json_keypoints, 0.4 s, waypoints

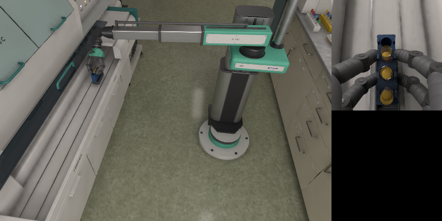R 293 -976 73, 63 0 -78, 0 -100 0, 17, tips 18 -16 146, 18 17 146, -18 17 146, -18 -16 146. Camera 1388 -372 990, -67 -9 -74, -14 99 0
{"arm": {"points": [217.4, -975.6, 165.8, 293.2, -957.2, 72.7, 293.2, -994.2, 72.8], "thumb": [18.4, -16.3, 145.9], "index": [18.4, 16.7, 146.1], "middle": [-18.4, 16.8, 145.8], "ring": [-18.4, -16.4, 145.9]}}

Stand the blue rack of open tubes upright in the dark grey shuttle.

{"arm": {"points": [201.1, -974.8, 165.7, 276.9, -963.8, 72.7, 276.9, -985.9, 72.7], "thumb": [18.4, 0.2, 138.4], "index": [18.4, -7.8, 134.4], "middle": [-18.4, -6.8, 134.9], "ring": [-18.4, 7.3, 135.0]}}
